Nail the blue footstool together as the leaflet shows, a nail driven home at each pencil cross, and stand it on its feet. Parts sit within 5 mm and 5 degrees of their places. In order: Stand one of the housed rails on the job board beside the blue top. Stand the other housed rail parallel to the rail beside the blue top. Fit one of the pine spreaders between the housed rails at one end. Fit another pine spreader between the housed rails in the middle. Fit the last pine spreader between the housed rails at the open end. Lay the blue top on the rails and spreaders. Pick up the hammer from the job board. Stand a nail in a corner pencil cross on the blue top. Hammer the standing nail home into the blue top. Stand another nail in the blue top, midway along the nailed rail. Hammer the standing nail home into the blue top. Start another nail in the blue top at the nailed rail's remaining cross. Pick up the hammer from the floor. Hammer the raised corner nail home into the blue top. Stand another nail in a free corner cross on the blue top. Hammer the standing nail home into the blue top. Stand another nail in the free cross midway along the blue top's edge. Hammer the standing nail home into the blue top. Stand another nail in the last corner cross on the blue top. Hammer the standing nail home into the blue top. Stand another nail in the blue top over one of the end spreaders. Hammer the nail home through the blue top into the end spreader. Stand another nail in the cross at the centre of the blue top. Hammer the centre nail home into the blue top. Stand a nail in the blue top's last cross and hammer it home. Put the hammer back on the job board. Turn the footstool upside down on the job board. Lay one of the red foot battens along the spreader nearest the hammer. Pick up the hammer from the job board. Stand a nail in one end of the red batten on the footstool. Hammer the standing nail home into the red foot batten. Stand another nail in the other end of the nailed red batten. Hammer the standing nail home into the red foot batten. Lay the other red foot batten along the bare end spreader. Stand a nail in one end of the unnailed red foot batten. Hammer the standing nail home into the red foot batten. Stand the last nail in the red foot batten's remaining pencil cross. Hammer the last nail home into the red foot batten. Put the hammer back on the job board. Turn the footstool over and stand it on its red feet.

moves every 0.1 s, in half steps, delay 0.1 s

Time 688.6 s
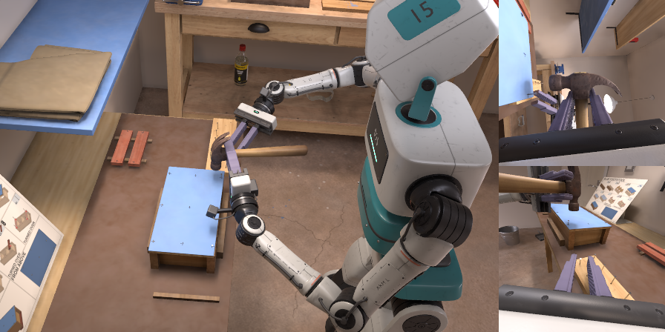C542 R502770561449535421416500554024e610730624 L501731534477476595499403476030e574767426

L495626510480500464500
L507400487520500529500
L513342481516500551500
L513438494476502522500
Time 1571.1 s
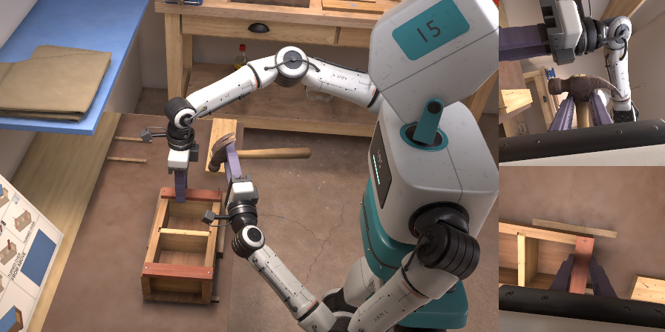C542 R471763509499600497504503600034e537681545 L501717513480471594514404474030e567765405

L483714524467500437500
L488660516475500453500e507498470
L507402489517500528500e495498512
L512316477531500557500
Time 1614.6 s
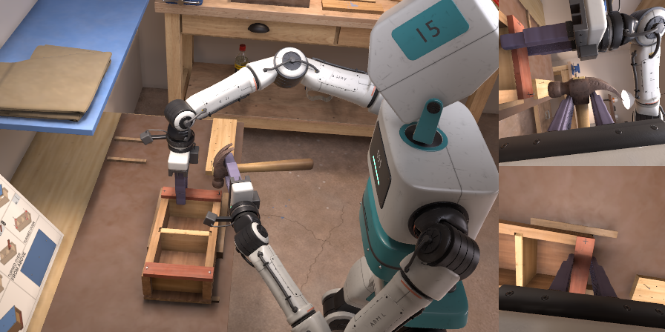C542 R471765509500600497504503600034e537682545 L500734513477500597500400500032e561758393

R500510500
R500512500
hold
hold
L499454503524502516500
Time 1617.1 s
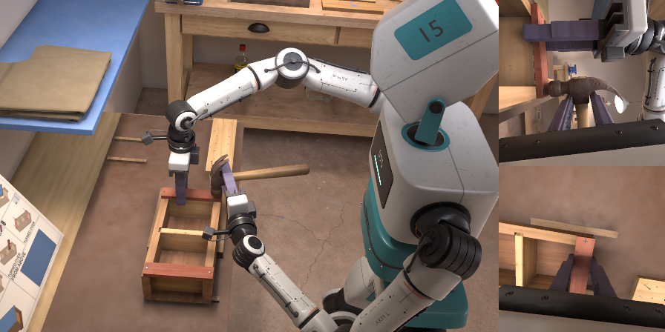C542 R471765509499600497504503600034e537682545 L499733515477483596504401484032e568765401

L505438494509500516500
L488634514480500462500
L483732526464500432500
L497548503494500487500
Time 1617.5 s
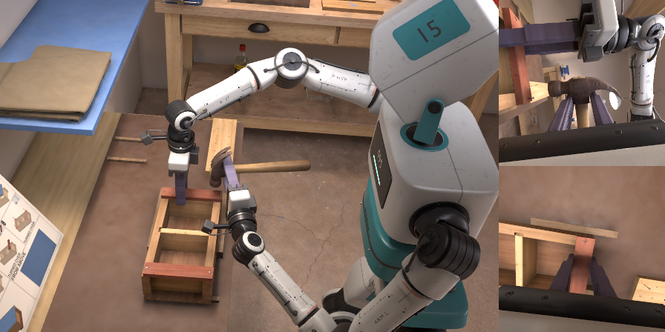C542 R471765509499600497504503600034e537682545 L498744517475492597489401489033e567764400

L515362481521500548500e500502513
L509332481530500549500e497504522
L505438494507500515500e491496505
L490636514477500461500e507500481
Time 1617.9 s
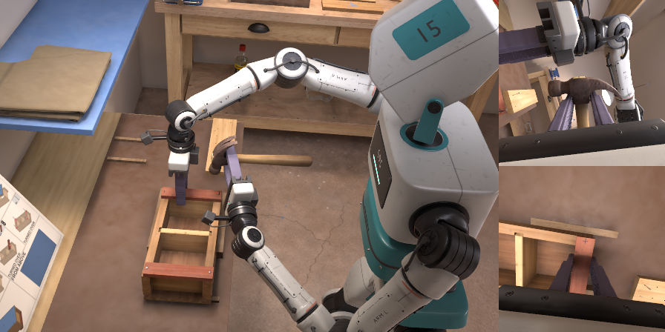C542 R471765509499600497504503600034e537682545 L500725514479478595512403480032e567764402

L483732524464500434500e502496474
L495548504494500487500
L515362481521500546500
L510332480530500549500
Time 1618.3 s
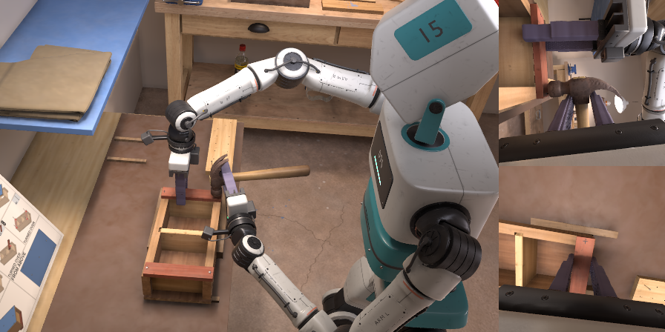C542 R471765509499600497504503600034e537682545 L499733515478483596504401484032e568765401

L505438494509500516500
L488634514480500462500
L483732526464500432500e499494471
L497548503494500487500e501498489
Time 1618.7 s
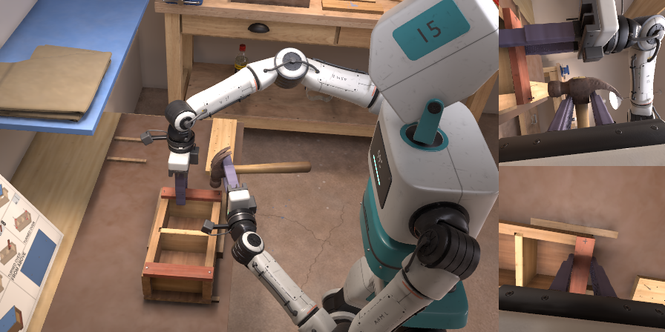C542 R471765509499600497504503600034e537682545 L498744516476491597490401488033e567764401

L514362483518500545500e497498509
L510332480528500550500
L506438494509500516500
L488636514480500462500
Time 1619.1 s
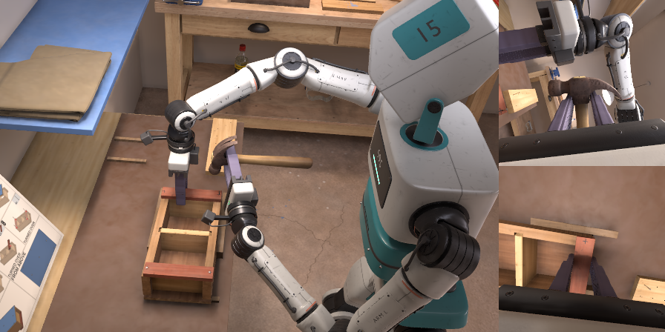C542 R471765509499600497504503600034e537682545 L500725514479478595512403480032e567764402

L483732524464500434500
L497546503494498487500e501500491
L513362481518498545500e493498504
L509332481528500548500e497504522
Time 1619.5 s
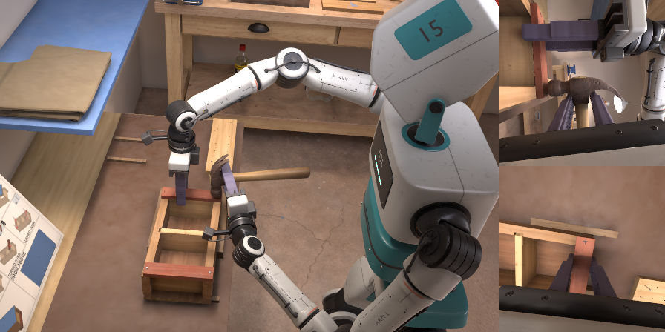C542 R471766509499600497504503600034e537682545 L499733515477483596504402483032e568764401

L505438494509500514500e492496507
L490636514480500462500
L483732524464500434500
L497546505494500487500
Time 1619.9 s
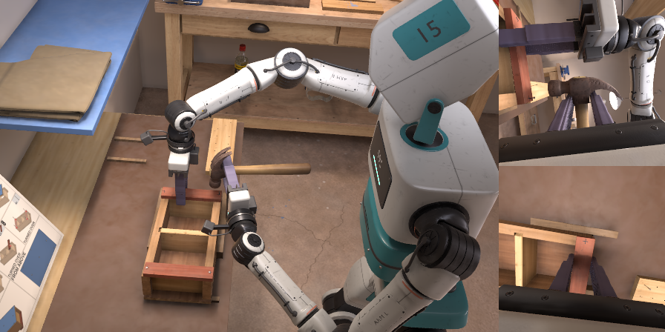C542 R471766509499600497504503600034e537682545 L498744516476490597490401488032e568764400

L514370483513500542500
L510374480505502534500e469474470
L509488489472500496500e434430416
L501548491472498484500e455444430
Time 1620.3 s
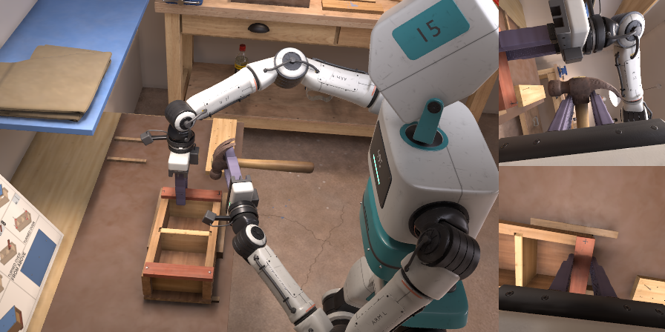C542 R471766509499600497504503600034e537682545 L500731514477495597503400495032e560757392

L499520496
L500500500497500499500
hold
hold
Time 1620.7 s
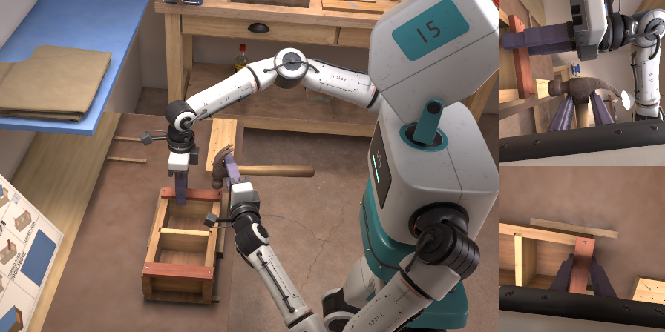C542 R471766509499600497504503600034e537682545 L500734513477500597499400500032e558754388

L502458506523502514500e538548553
L501420508548504525500e574584613
L499432503542502520500e562562602
hold
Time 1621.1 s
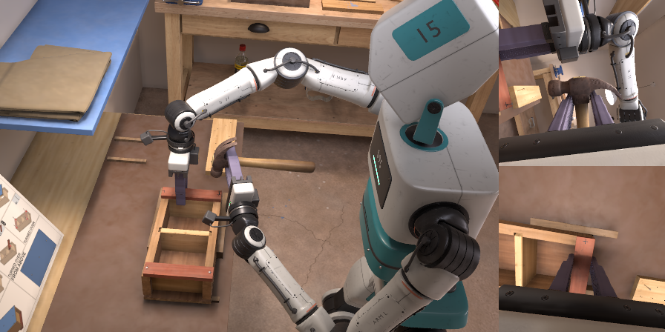C542 R471766509499600497504504600034e537682545 L501723514480475595512403477032e568765405

L490584509490498474500
L481732527462500432500
L490648514477500459500
L508390485519500534500
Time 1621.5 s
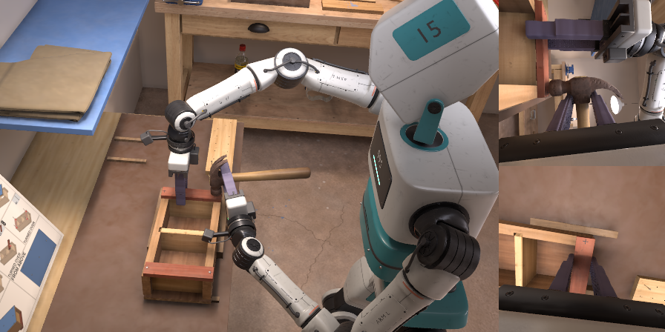C542 R471766509499600497504503600034e537682545 L499744517476491597488402487032e569765402

L516336476528500554500e500504525
L508372485521500533500e488494516
L496562508490500482500e501498485
L481728527462500434500
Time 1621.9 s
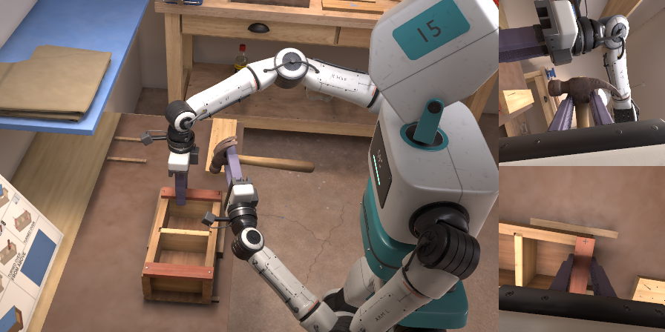C542 R471766509499600497504503600034e537682545 L500730515478479595505402479032e569766404

L490644514477500459500
L508392485517500532500
L514336477523500552500
L508372487519500532500
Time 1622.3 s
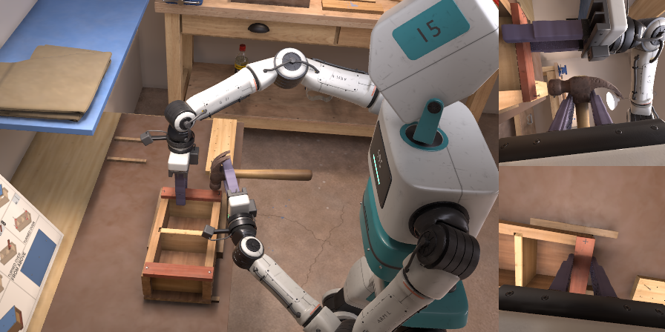C542 R471766509499600497504503600034e537682545 L500726514479475595509403476030e570766406

L494562508488500481500
L481726525462500434500e500494460
L490640514479500460500
L508390487517500532500
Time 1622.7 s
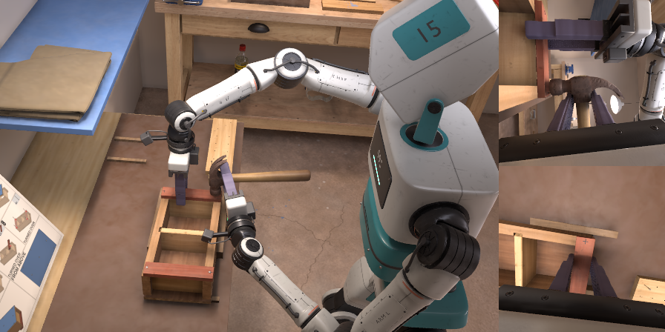C542 R471766509499600497504503600034e537682545 L499744516476488596489402485031e570766403

L515336481523500552500
L508372485519498534500
L494560506490500482500
L481726527464500434500e501494464
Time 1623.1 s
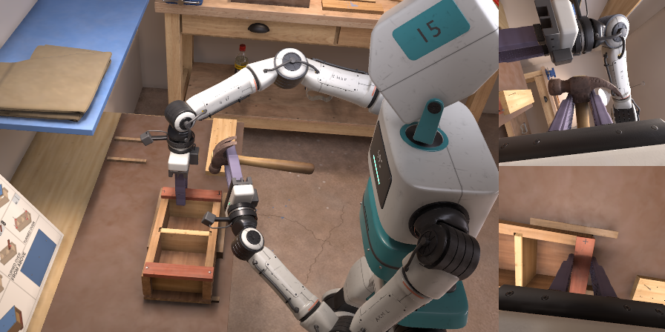C542 R471766509499600497504503600034e537682545 L500730515478479595505402480031e569766404

L490642514478500459500e503496476
L508388485517500532500e500502513
L513336481523500552500e492502521
L508370487519498534500e486496515
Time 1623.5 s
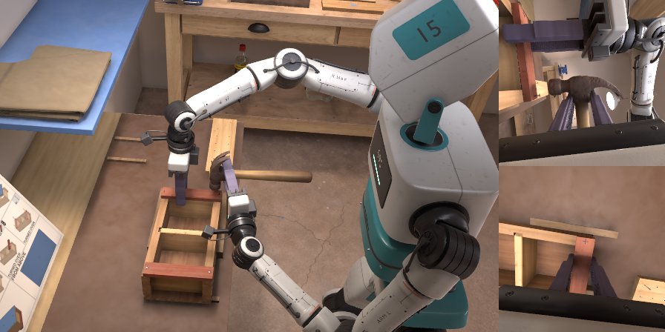C542 R471766509499600497504503600034e537682545 L500726514480475595508403477030e569766405

L495560506488500483500
L483726524462500434500
L490640514479500460500
L509388489519500532500
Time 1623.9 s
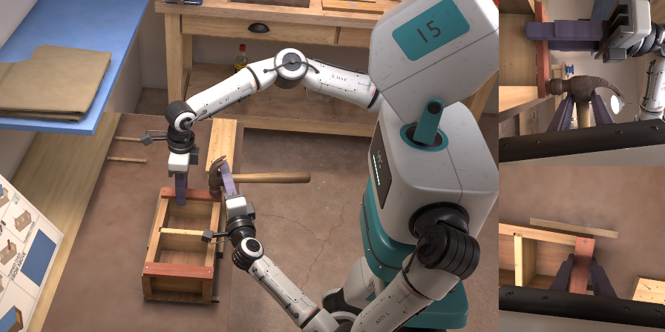C542 R471766509499600497504503600034e537682545 L499744516476489596489402486031e570766403

L515336481525500551500
L508370485519500532500
L496562508488500481500e498496480
L481726527462500434500e501494462
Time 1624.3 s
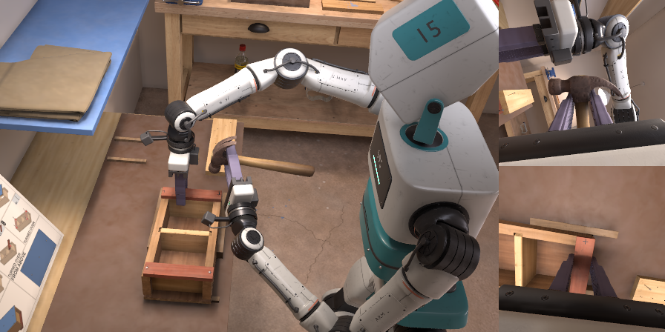C542 R471766509499600497504503600034e537682545 L500730515478480596504402480030e569765404

L490644514479500460500e506500479
L508388485519500534500e503502516
L514336479530500554500e503508530
L508370485521498533500e492498521
